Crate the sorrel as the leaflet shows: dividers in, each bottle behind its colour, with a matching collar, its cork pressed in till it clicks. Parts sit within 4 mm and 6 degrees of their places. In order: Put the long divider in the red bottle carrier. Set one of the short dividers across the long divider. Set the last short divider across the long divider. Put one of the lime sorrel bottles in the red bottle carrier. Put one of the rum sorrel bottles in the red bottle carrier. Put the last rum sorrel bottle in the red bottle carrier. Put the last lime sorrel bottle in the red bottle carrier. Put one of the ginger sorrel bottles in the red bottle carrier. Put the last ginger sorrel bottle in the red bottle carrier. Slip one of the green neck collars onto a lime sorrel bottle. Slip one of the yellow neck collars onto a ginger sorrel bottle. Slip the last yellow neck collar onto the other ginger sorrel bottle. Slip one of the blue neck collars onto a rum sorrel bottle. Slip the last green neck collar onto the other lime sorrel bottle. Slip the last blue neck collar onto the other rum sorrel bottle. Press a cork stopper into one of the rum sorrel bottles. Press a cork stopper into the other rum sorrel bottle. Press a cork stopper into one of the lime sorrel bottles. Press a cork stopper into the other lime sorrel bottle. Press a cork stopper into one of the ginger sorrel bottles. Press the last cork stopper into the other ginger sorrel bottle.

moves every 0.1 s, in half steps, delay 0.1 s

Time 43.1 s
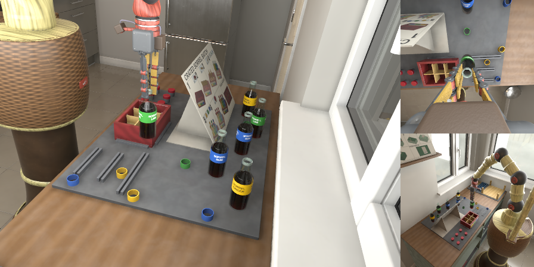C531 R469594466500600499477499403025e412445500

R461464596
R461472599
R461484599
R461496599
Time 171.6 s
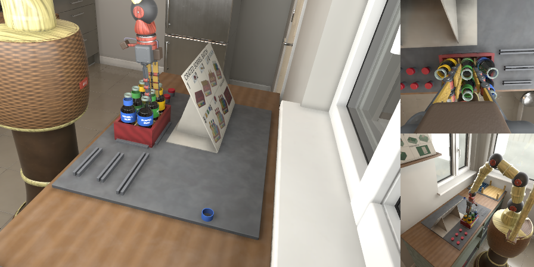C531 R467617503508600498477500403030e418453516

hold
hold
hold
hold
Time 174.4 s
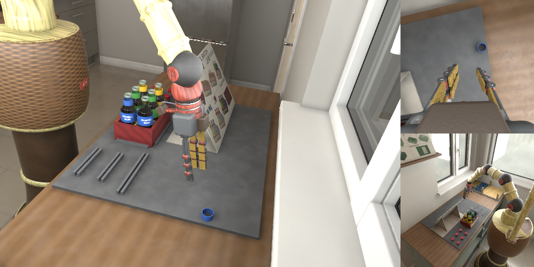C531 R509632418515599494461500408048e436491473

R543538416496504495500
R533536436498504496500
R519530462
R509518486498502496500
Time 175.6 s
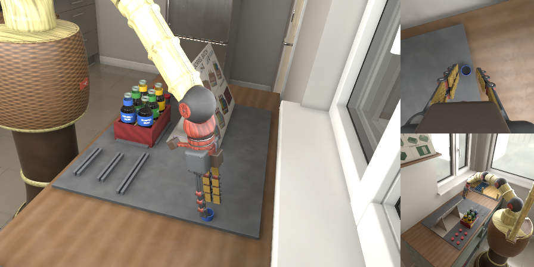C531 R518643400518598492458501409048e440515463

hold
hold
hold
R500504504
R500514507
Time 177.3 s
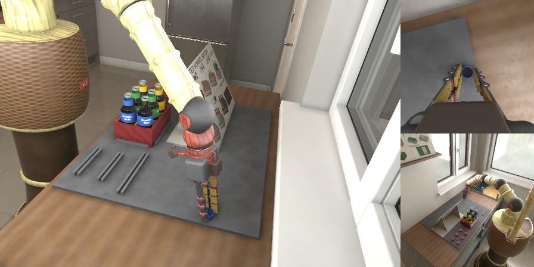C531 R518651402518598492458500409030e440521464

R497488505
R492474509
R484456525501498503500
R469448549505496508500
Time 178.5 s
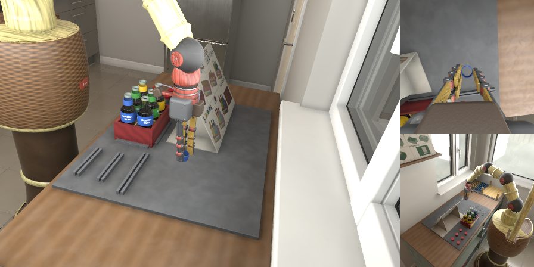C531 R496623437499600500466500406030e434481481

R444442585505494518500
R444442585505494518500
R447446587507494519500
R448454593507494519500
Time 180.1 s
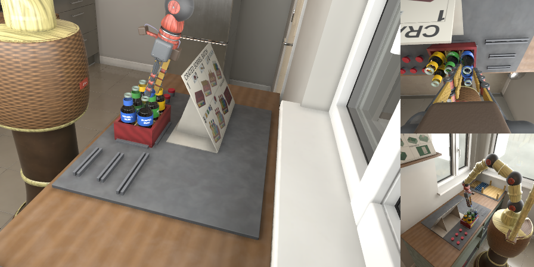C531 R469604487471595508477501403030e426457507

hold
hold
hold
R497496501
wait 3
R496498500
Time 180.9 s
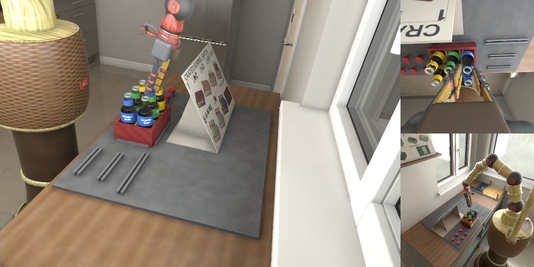C531 R469604487471595507477501403030e426457507

R493502500
R492504502
R489506502
R489506502
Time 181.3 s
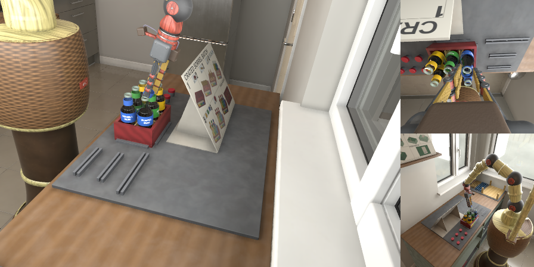C531 R468605487471595507477501403030e426457506

R492504502
R496504502
R494504501
R492502502
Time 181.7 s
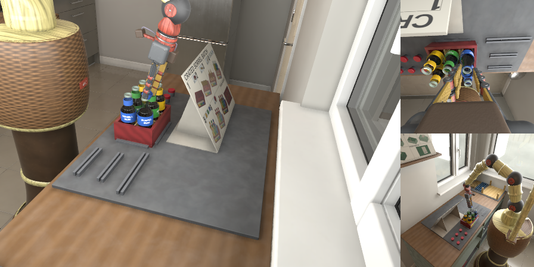C531 R467607487471595507477501403030e426458506

R492500502
R493500503498500499500
R492502502498500496500
R492500502496500488500
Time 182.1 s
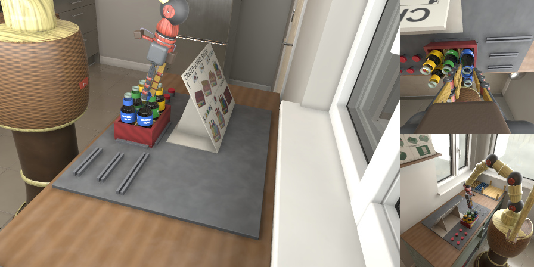C531 R466608488472596507477500403030e426458507

R492498502495500478500
R489498502493500470500
R488498504493500467500
R491498504493500467500
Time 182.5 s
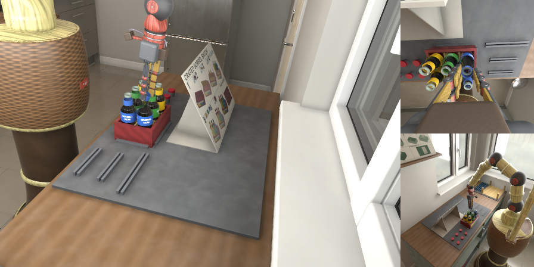C531 R464608488492600502477500403030e416451509

R492500502493500467500
R492504502493500470500
R494506501494500475500
R497506501495500482500
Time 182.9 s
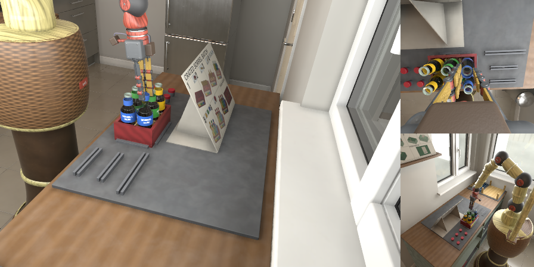C531 R463609489512599497477500403030e409449511

R497508501498500489500
R497508501
R497508501
R498508499
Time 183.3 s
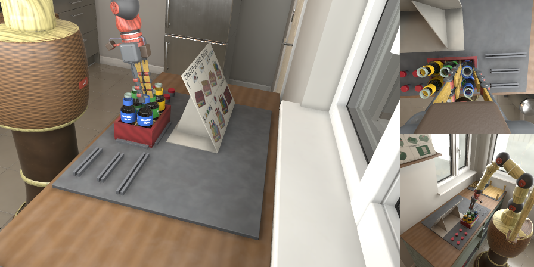C531 R463612489519598495477500403030e407450511

R497510501
R497510501
R497508501
R498508499
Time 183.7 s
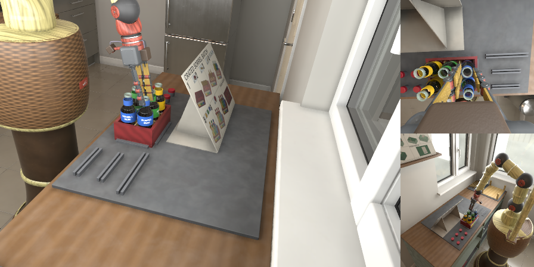C531 R463614489519598496477500403030e408452511

R498508499
R498506499
R497502501
hold
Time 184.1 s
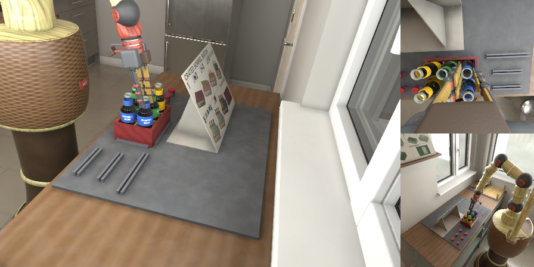C531 R463616489519598496477500403030e409453510

hold
hold
R498496499500500500515
hold
R497498501
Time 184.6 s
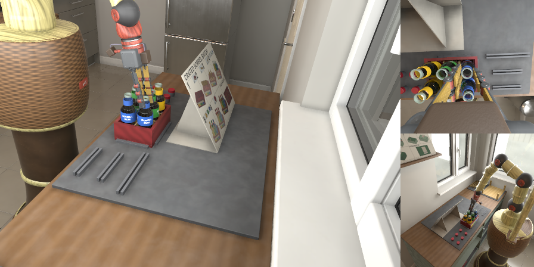C531 R463616489519598496477500403030e409453510

hold
R497498501
hold
R498486499
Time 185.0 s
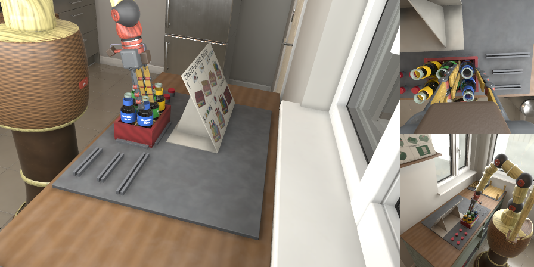C531 R463616489519598496477500403045e409453510

R498464499
R497446501
R497438505
R498444525501500503503
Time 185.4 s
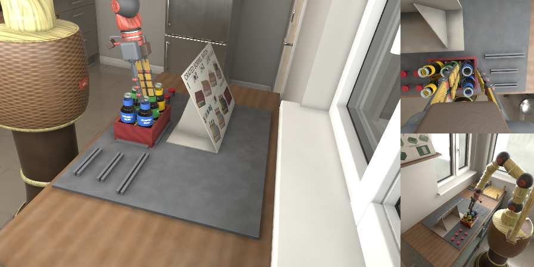C531 R463607489519598495477500403045e404447513

R504456557
R505472586501500506500
R506482603502498508500
R508490611502498508500
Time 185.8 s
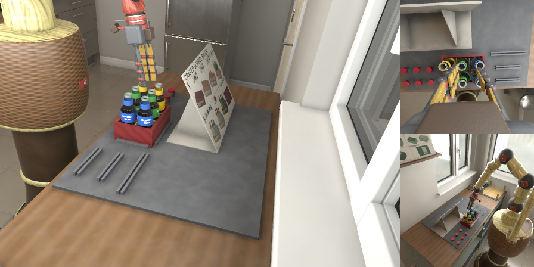C531 R464600505515599495477499403048e402441522

R505500612505500508500
R504516609505500508500
R507532604505500508500
R510552596505500508500
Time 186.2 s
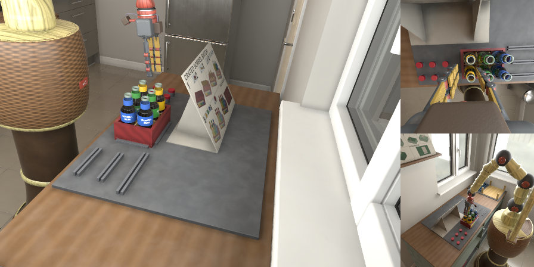C531 R466602525510599496477498403048e405442530

R515566585505500508500
R514578575506500506500
R515586566506500506500
R509592553506500506500
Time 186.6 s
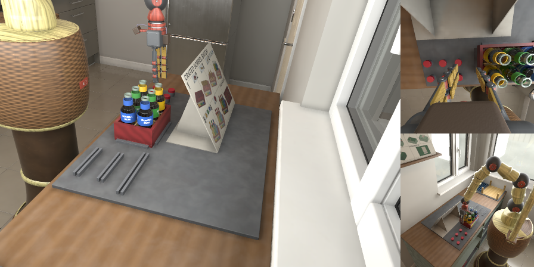C531 R470617543504600497477498403048e419452539

R506596539506500506500
R504586524
R501564510
R497536501503500499500
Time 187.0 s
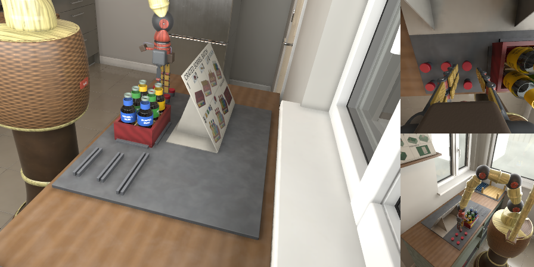C531 R472636551500600499477499403048e433468545

R497514498
hold
hold
hold
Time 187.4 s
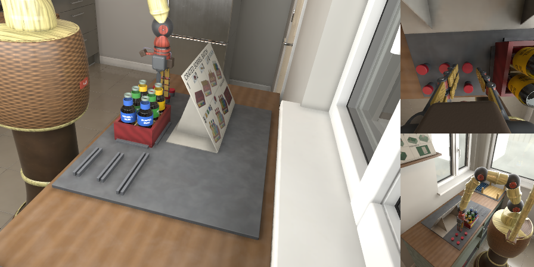C531 R471640551500600500477500403048e435472545

hold
hold
R498498496
hold
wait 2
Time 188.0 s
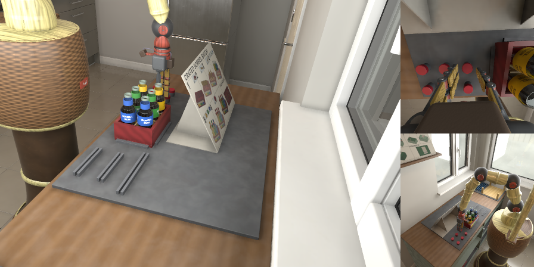C531 R471640551500600500477500403048e436472545

R498496499
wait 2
R499506497
R499514497
R499522497
R499522497500500500460
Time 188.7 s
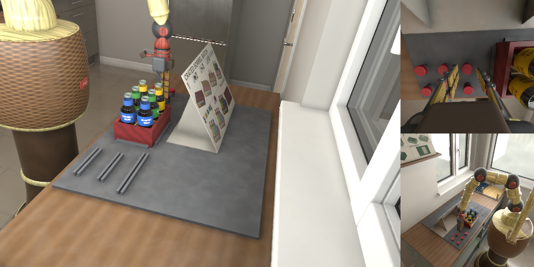C531 R472643551500600500477500403048e437475545

R497518498500500500460
R498510499500500500460
hold
hold
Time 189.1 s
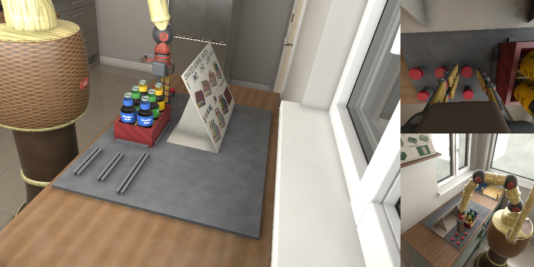C531 R472646551499600500477500403048e439477546

hold
hold
hold
R497498498501500498460
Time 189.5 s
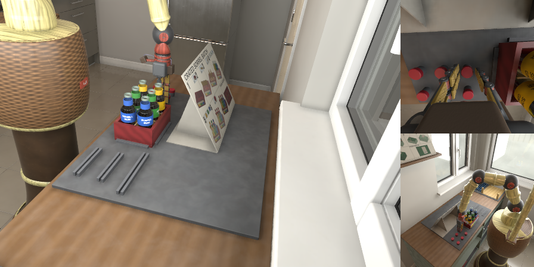C531 R472647551499600500477500403036e439478546

R497496498501500498464
R497496498
hold
hold
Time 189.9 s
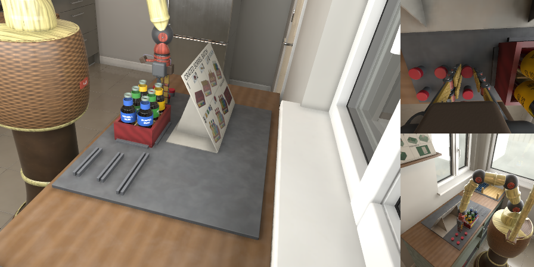C531 R472646550500600500477500403031e439477545

R498478499
R497454498
R495426490
R492410479
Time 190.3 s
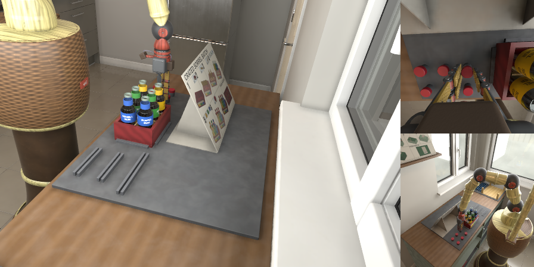C531 R471640550500600500477500403031e436474545

R489404465499500502500
R486408455
R485410445
R485414438
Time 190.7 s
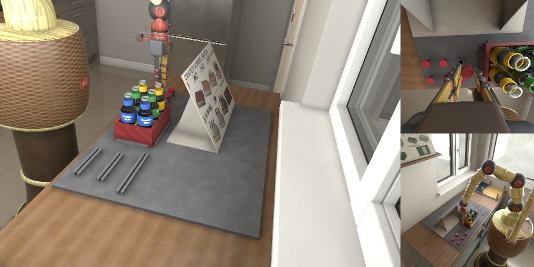C531 R470621543500600500477500403031e426458540

R483418433
R484422428
R485430422
R487438416
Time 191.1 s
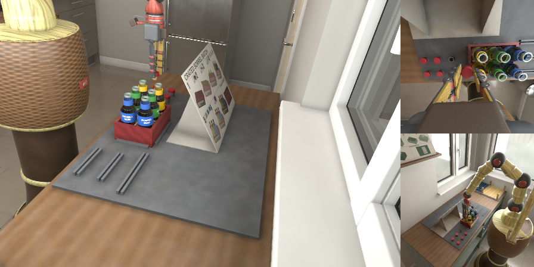C531 R467604529500600501477501403030e413446532

R488454407
R493470399
R494488394
R495500395
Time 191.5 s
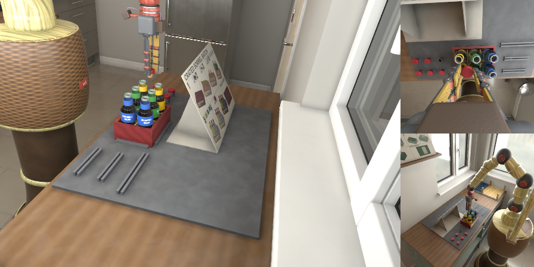C531 R465596506500600501477501403030e406441521

R495512402
R494520416
R496524443
R497524472
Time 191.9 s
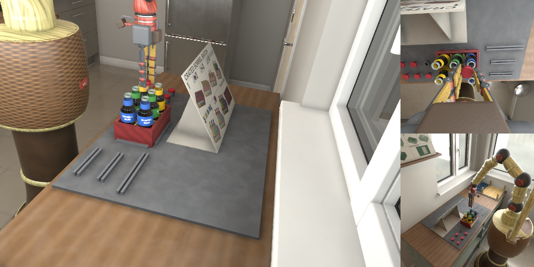C531 R464599490499600501477501403030e408444514

R498514492
hold
hold
R497498501
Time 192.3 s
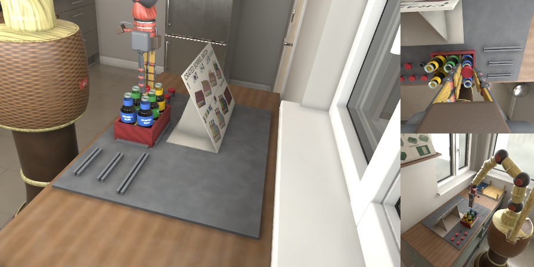C531 R464602488499600500477500403030e410446511

hold
hold
hold
hold
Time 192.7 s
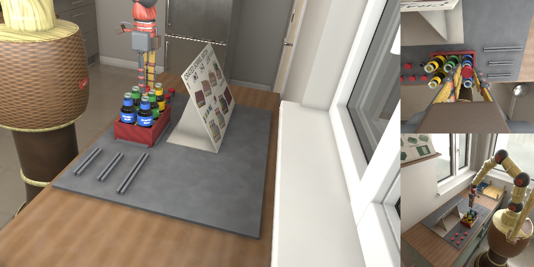C531 R464602488499600500477500403030e410446511

hold
hold
hold
R496496502
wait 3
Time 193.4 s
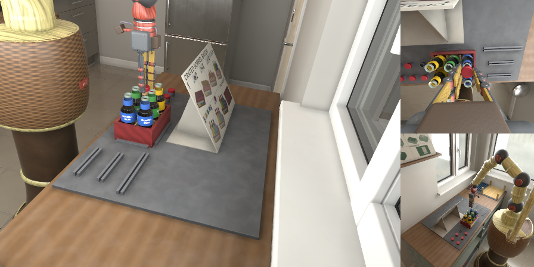C531 R464602488499600500477500403030e410446511

R497500501
R499506502
R499508502
R498508499
R498508499
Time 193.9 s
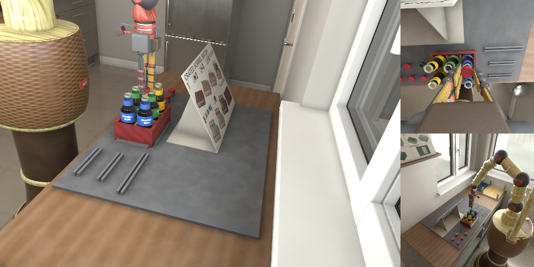C531 R464604488499600500477500403030e411447511

R497508501
R497508501
R497508501
R497510501
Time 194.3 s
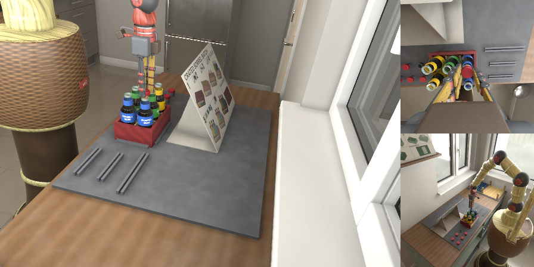C531 R464606488499600500477500403030e412448510

R497510501
R497508501
R497508501
R496508502
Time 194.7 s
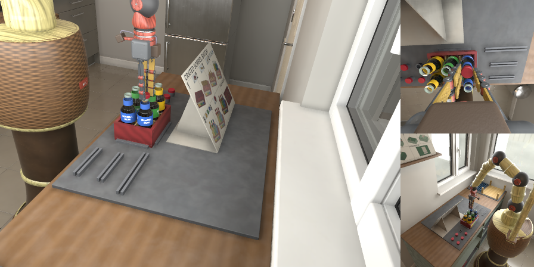C531 R464609488500600500477500403030e414450510

R494510501
R494516501
R493520503
R493522503
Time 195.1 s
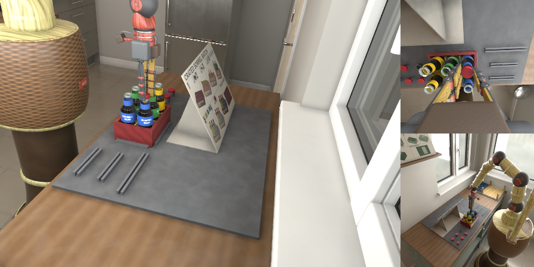C531 R464609488500600500477500403030e414450509

hold
hold
R493512503
R494504501502500501515
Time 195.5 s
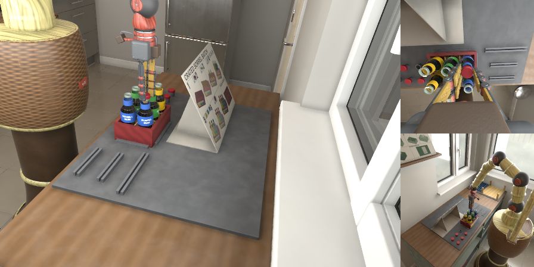C531 R464609488500600500477500403030e415450509

hold
R494502501500500500500
hold
hold
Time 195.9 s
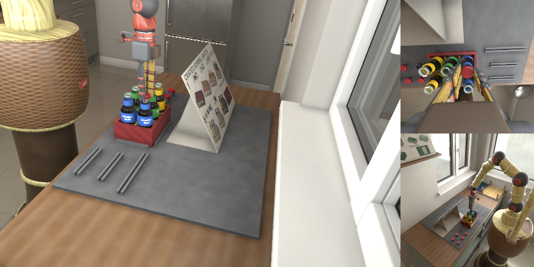C531 R464610488499600500477500403035e414450509

hold
R497494501
R497476501
R496458502
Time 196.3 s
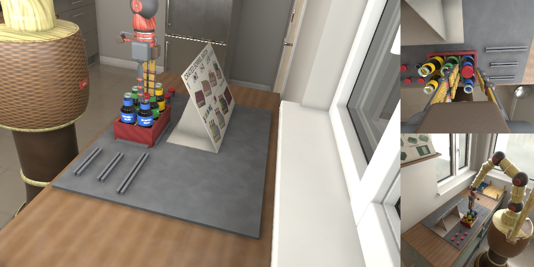C531 R464608488499600500477500403046e413449510

R491452514
R485460531500500500503
R475470558
R464484584
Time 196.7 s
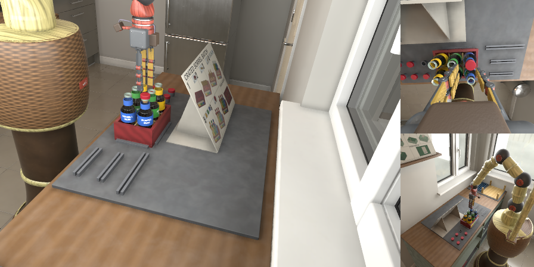C531 R462600493500600500477500403046e408444513

R455496597
R451506599
R452520595
R454534592
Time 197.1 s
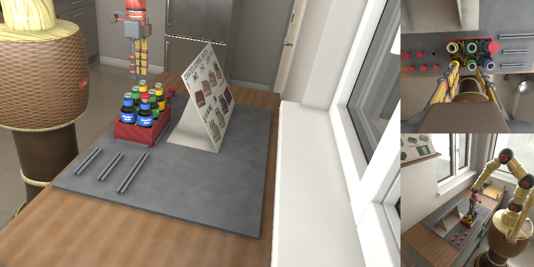C531 R453601513500600499477499403049e402440523

R466548587
R477560585
R494568581
R505572579
